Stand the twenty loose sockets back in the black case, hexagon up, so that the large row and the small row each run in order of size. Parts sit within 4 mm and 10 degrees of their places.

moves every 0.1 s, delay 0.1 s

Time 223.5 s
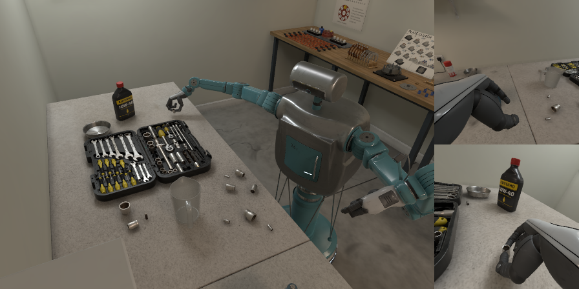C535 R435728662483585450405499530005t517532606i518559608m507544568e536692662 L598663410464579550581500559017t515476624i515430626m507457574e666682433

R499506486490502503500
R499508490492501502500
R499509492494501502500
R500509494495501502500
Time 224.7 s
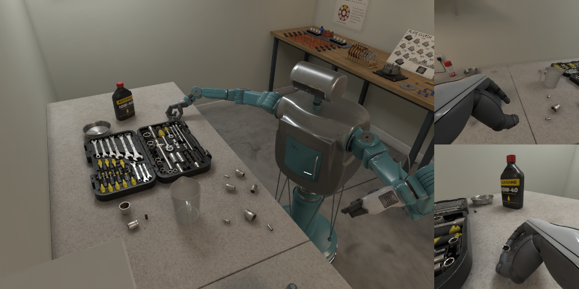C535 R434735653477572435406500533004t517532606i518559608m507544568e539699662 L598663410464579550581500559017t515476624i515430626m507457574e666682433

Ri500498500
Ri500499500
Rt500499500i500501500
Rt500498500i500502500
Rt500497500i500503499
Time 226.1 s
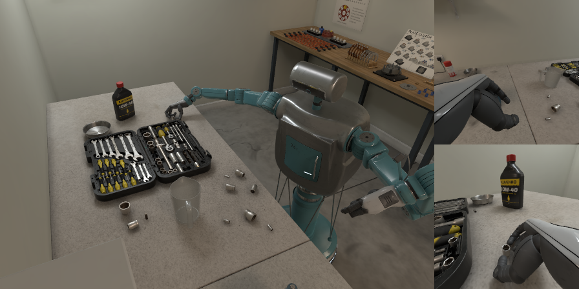C535 R434735653477572435406500533016t517525606i517569608m507544574e538698662 L598663410464579550581500559017t515476624i515430626m507457574e666682433

R500499500509496499500
R499499499512495499500
R499499499514494499500
R500499499515493499500
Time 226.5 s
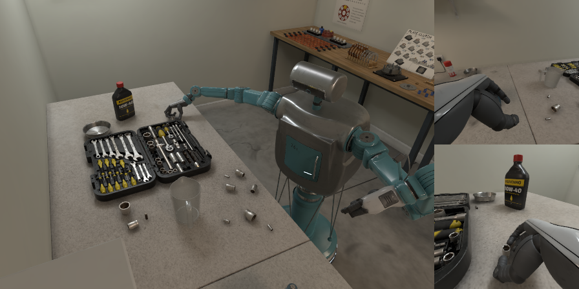C535 R434735654481581444404497528016t517525606i517569608m507544574e537695662 L598663410464579550581500559017t515476624i515430626m507457574e666682433

R500498499516492498500
R500498500516492498500
R499499499516492498500
R499499499516493499500
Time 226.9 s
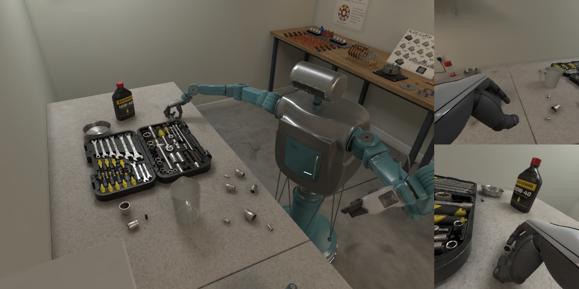C535 R435734654488592463401494515016t517525606i517569608m507544574e535690662 L598663410464579550581500559017t515476624i515430626m507457574e666682433

R500499499516493499500
R500499500516492498500e496495498
R500499500516492498500
R499499499516492498500
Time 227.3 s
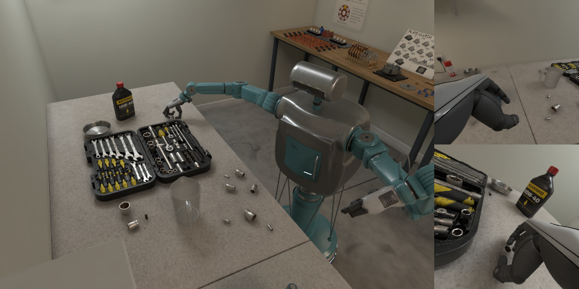C535 R435734655493599484400494503016t517525606i517569608m507544574e533688661 L598663410464579550581500559017t515476624i515430626m507457574e666681433

R500499499516493498500
R500499499516493499500
R500499499516493499500
R500499499515493499500
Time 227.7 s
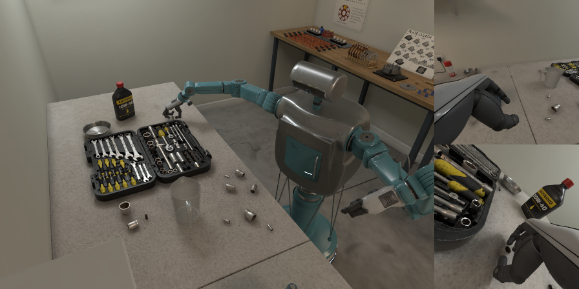C535 R435734656495600507400496491016t517525606i517569608m507544574e532685661 L598663410464579550581500559017t515476624i515430626m507457574e666681433

R500499499513494499500
R500500500510495499500
R500500500507497499500
R500500500
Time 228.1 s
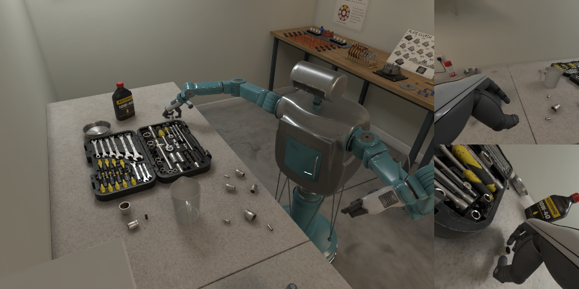C535 R434734656495597524402499483016t517525606i517569608m507544574e531684661 L598663410464579550581500559017t515476624i515430626m507457574e666681433

hold
hold
Rt500505500i500495500
hold
Ri501495500
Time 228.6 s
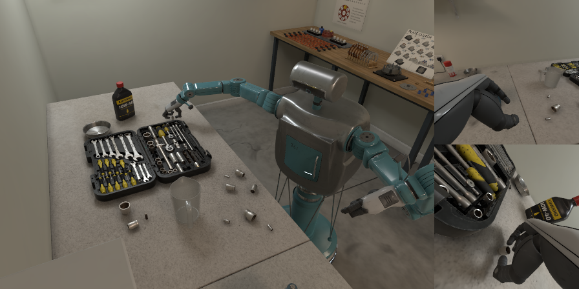C535 R434733656496597526402500482014t517527606i517567608m507544574e531684660 L598663410464579550581500559017t515476624i515430626m507457574e666681433

Ri501495500
Rt500501500i501495500
Rt500501500i500495500
Rt500503500i500495500
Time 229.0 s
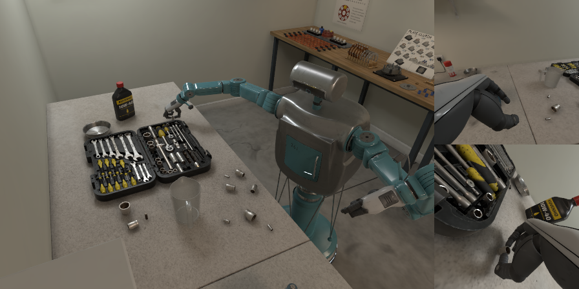C535 R434733656496597525402500482007t518530606i518561608m507544574e531684660 L598663410464579550581500559017t515476624i515430626m507457574e666681433

Rt500504500i500495500
Rt500501500i500499499
Rt501502499i501498498m500500498
Rt501502498i501497497m500500497
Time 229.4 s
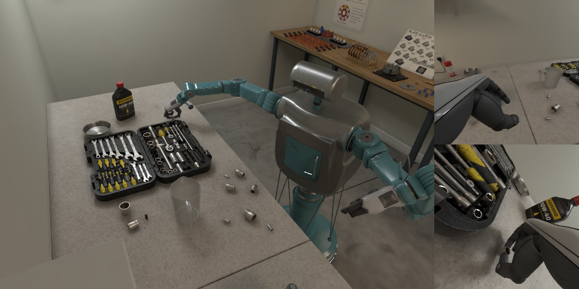C535 R434733656495597525402500482005t517531607i518559608m507544574e531684660 L598663410464579550581500559017t515476624i515430626m507457574e666681433

Rt501504498i501495498
Rt500503499m500500497
Rm500500497
Rm500500497
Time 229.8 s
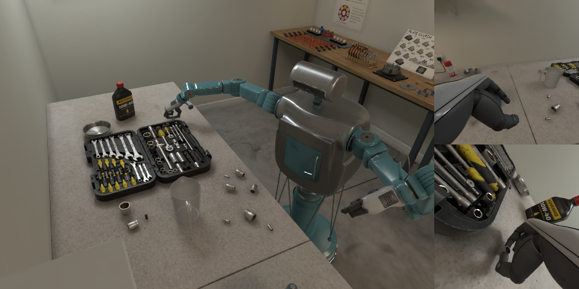C535 R435733656496597525402500482004t518532606i518559608m507544571e531684660 L598663410464579550581500559017t515476624i515430626m507457574e666681433

Rm500500497
R500499500
R500498499m500500497
R500496499500499500500
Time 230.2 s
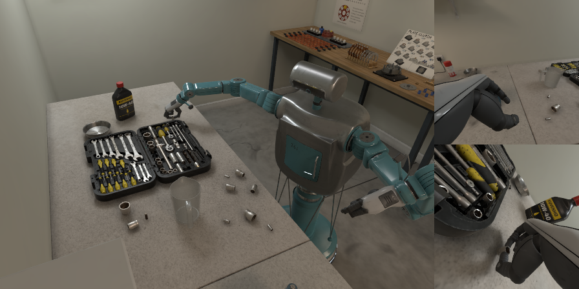C535 R435733656496597525402500482004t518533607i518559608m507544568e531684660 L598663410464579550581500559017t515476624i515430626m507457574e666681433

R500494499
R500492498m500501498
R500489497501499500500
R500484494502498500500
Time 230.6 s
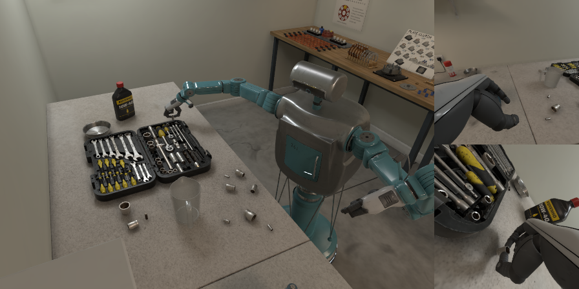C535 R435730655495597526402500481004t518533607i518559608m507544565e531684660 L598663410464579550581500559017t515476624i515430626m507457574e666681433

R500480490503497501500
R500478479505494502500
R500477469508491503500e497502497
R501481463510490504500e495501497
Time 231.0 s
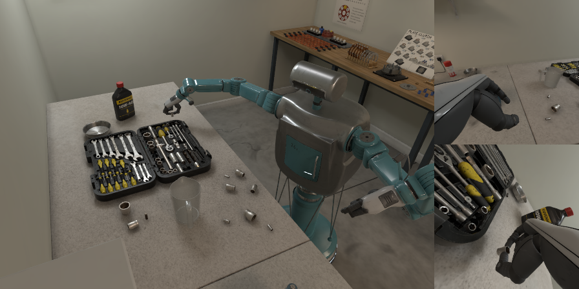C535 R434722649491595531403499475004t518533607i518559608m507545564e530683660 L598663410464579550581500559017t515476624i515430626m507457574e666681433

R501488463510489505500
R501496468508490504500
R501501475506493503500
R500506481504495502500
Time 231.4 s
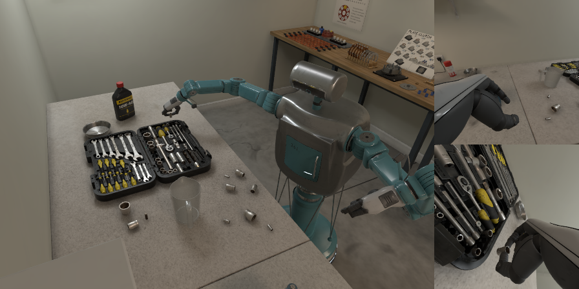C535 R435717635480589541408497461004t518533607i518559608m507545564e529682659 L598663410464579550581500559017t515476624i515430626m507457574e666681433

R500509486503496502500
R500510491502497501500
R501509495501498501500
R500505498
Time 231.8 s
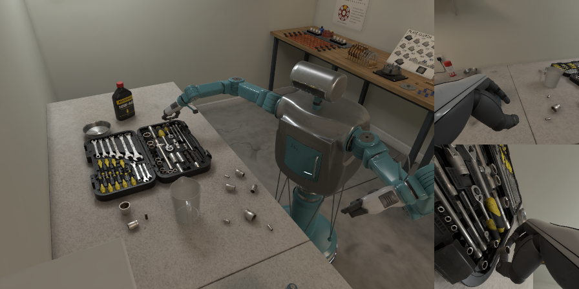C535 R435721630476587544410497456004t518533607i518559608m507545564e528682659 L598663410464579550581500559017t515476624i515430626m507457574e666681433

hold
R500500500
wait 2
R500502500
R500504500
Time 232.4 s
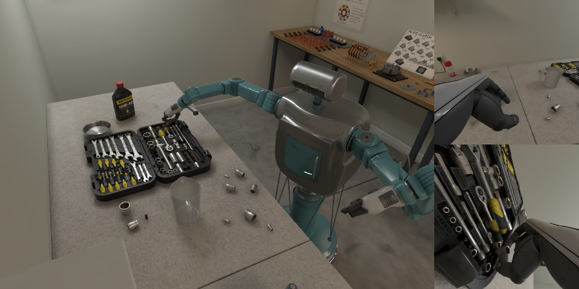C535 R435722630475587544410497456004t518533607i518559608m507545564e528682659 L598663410464579550581500559017t515476624i515430626m507457574e666681433

R499506501
R499507502
R499505501
R500503500
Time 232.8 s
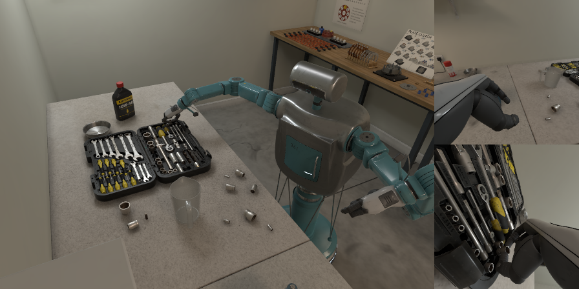C535 R434724630475587543410497456004t518533607i518559608m507545564e528682659 L598663410464579550581500559017t515476624i515430626m507457574e666681433

R500502499
hold
R501501500
R501501499499500499500
